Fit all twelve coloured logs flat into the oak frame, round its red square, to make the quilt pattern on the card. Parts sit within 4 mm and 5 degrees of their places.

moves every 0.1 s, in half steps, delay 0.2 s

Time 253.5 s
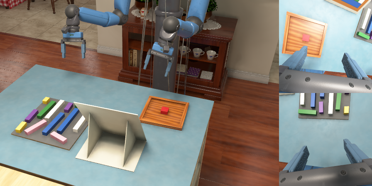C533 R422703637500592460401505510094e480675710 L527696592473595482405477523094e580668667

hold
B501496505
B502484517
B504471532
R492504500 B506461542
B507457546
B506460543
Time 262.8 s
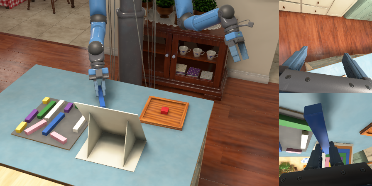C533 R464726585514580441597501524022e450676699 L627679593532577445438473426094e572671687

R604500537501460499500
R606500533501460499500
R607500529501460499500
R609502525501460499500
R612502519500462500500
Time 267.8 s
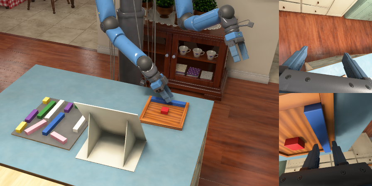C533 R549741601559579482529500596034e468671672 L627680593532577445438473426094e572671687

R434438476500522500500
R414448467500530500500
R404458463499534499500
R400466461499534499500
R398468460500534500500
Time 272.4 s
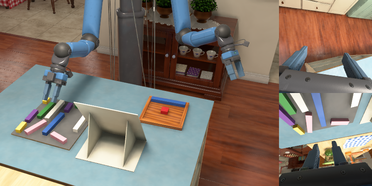C533 R408713553477577440593500463034e442693661 L627705593533577445439473426094e572694688

R500540500e500540500 L500540500e500540500
R500540500e500540500 L500540500e499540501
R500540500e500540500 L500538500e499540501
R500538500e500540500 L499538501e500540500
R500538500e500540500 L499538501e500540500
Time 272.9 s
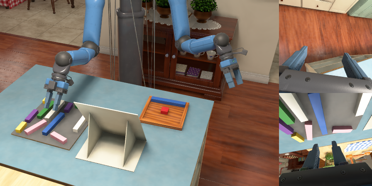C533 R408725553477577440593500463034e442704661 L627716593533577445439473426094e572705688

R500536500e500540500 L500536500e500540500
R499528501e499540499 L500530500e503538497
R500516500e499530499 L500518500e503528497
R500506500
hold
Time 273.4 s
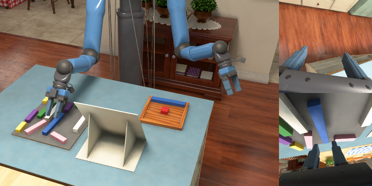C533 R408735553477577440593500463034e441716661 L627726593533577445439473426094e572718687

hold
hold
hold
R500508500
R500516500
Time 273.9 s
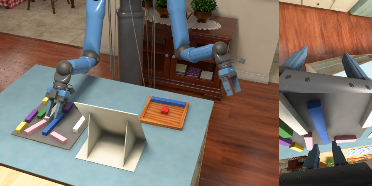C533 R408735553477577440593500463034e441716661 L627727593533577445439473426094e572718687

R500522500
R499524501
R499524501
R500522500
R500516500
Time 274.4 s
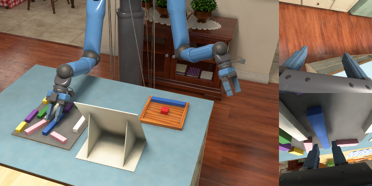C533 R407740553477577440593500463034e442717662 L627727593533577445439473426094e572718687

R500510500
hold
hold
R500498500500498500483
hold
hold
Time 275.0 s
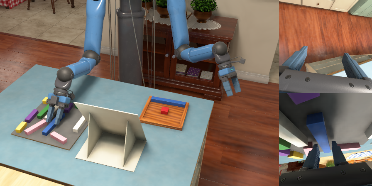C533 R407744553477577440593500463034e442717663 L627727593533577445439473426094e572718687

hold
hold
hold
R500498500
R501484501
R503464503
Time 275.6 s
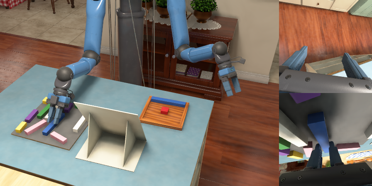C533 R407743553477577440593500464022e442717663 L627727593533577445439473426094e572718687

R514444509
R531432514
R559442526
R582460537
R595478541500498500500
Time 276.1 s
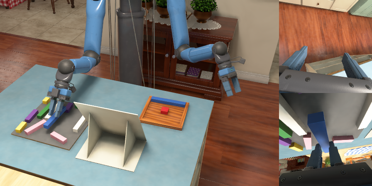C533 R411732554477577440593500464022e442717662 L627727593533577445439473426094e572718687

R599490543
R600498541500498500500
R602500540
R604502537500498500500
R605502534
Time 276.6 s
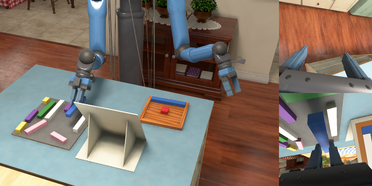C533 R436726565478577440594500465022e450720671 L627727593533577445439473426094e572718687

R605500532500498500500
R606500527
R606500525501498499500
R607500520501496499500
R607500515
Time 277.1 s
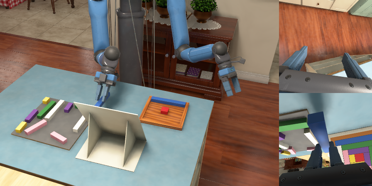C533 R465726574478576439594500466022e456721676 L627727593533577445439473426094e572718687

R607500512500498500500
R607500509
R607500503500498500500
R609500499
R609500496501496499500
